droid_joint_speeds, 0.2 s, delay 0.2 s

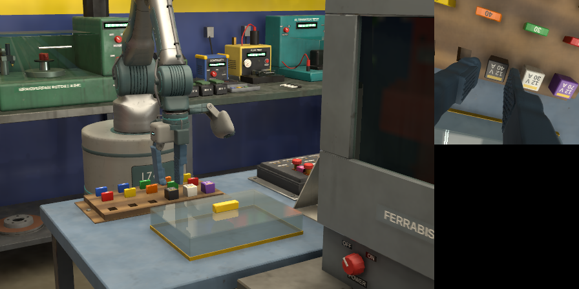R joints 11 31 113 0 37 -10, 519 -92 63, -1 0 -100, 1 100 0, 33. Torso joints 222. Base. Camera 1811 -702 499, -85 48 -24, 49 87 0

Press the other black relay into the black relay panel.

[-0.02, 0.01, -0.01, 0.00, 0.00, 0.02, 0.64, 0.000, 0.000, 0.000, 0.00]
